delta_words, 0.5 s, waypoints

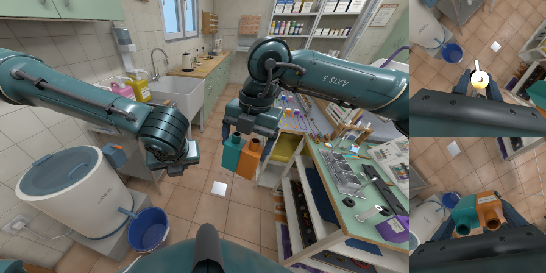R 103 252 264, 0 100 0, 83 0 -55, 95. L -77 315 254, -8 91 41, 98 0 19, 33. Base. Head 1 39. Camera 576, 0 63 78, 100 0 0

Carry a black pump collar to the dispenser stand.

R right 0 close 4 L right 0 tipaway 0 close 9 B521495483
